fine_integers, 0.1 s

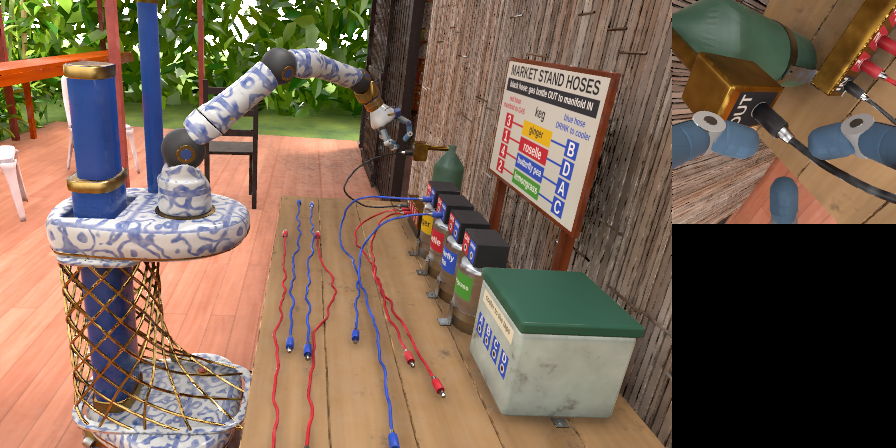R 692 324 263, 62 2 -78, -78 -1 -62, 33, tips 0 -25 133, 21 12 133, -20 12 132. Base. Camera 383 -1339 606, 7 93 -36, 100 -4 7
69181,32375,26304,-18397,18151,-6170,3261,0,-2500,13293,2092,1228,13256,-2049,1184,13250,0,0,0

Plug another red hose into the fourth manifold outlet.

66553,30309,27972,-19012,17338,-5882,3254,0,-2392,13242,2120,1236,13270,-2036,1167,13256,4,0,-1
